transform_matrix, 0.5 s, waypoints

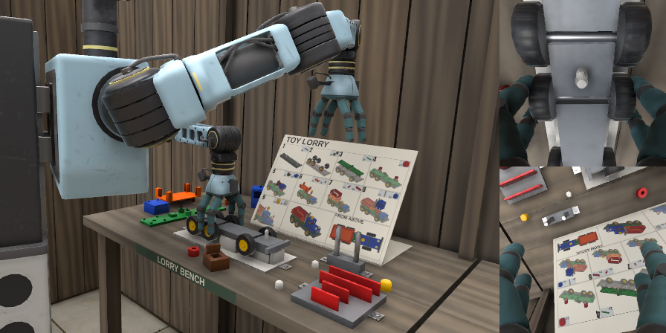R 562 -94 306, 0 0 -100, 0 100 0, 112, tips 19 -66 131, 19 66 131, -19 66 131, -19 -66 131. L 361 94 52, 0 0 -100, 95 31 0, 90, tips 19 53 131, 19 -54 132, -19 -53 132, -19 53 132. Base. Camera -83 -817 389, 49 85 -18, 87 -49 4
right matrix: -1.000 0.001 -0.002 0.562 0.001 1.000 -0.001 -0.094 0.002 -0.001 -1.000 0.306; gripper: 0.112; thumb: 0.019 -0.066 0.131; index: 0.019 0.066 0.131; middle: -0.019 0.066 0.131; ring: -0.019 -0.066 0.131
left matrix: -0.307 0.952 0.003 0.361 0.952 0.307 -0.004 0.094 -0.005 0.002 -1.000 0.052; gripper: 0.090; thumb: 0.019 0.053 0.131; index: 0.019 -0.054 0.132; middle: -0.019 -0.053 0.132; ring: -0.019 0.053 0.132
base: 0.000 0.000 0.000

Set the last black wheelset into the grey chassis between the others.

left matrix: -0.308 0.952 0.004 0.361 0.952 0.308 -0.004 0.094 -0.005 0.003 -1.000 0.050; gripper: 0.108; thumb: 0.019 0.064 0.131; index: 0.019 -0.065 0.131; middle: -0.019 -0.064 0.132; ring: -0.019 0.063 0.132
